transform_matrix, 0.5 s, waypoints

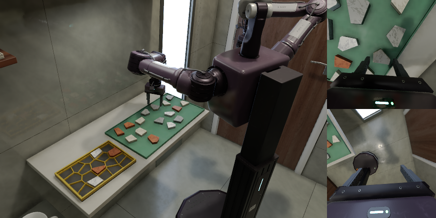R 355 -367 313, 0 0 -100, 0 -100 0, 110. L 534 132 47, 0 0 -100, 77 63 0, 67. Base. Camera -572 862 908, 67 -48 -56, -56 -82 3
right matrix: 1.000 -0.001 -0.002 0.355 -0.001 -1.000 0.002 -0.367 -0.002 -0.002 -1.000 0.313; gripper: 0.110
left matrix: -0.635 0.773 -0.003 0.534 0.773 0.635 0.003 0.132 0.005 0.000 -1.000 0.047; gripper: 0.067
base: 0.000 0.000 0.000

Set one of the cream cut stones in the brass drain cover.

right matrix: 1.000 0.000 -0.001 0.355 0.000 -1.000 0.001 -0.367 -0.001 -0.001 -1.000 0.313
left matrix: -0.634 0.773 -0.003 0.533 0.773 0.634 0.003 0.134 0.005 -0.001 -1.000 0.046
